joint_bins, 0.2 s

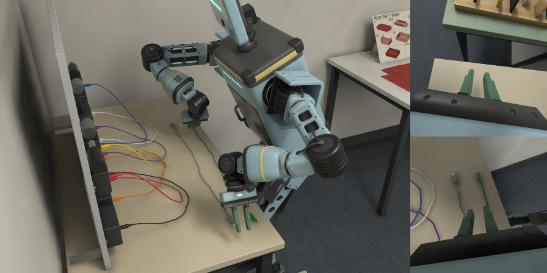R joints 118 21 -119 135 -90 99 32, 262 -198 71, -6 -57 -82, -99 12 -1, 22. L joints 124 80 -125 133 -130 97 -39, 341 474 70, 7 56 -82, 99 -13 0, 22. Torso joints 426. Base. Camera 786 1312 1007, -31 -79 -53, -93 38 -3

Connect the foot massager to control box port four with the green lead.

128 127 128 128 128 128 129 52 128 129 128 128 128 128 127 52 128 119 106 132
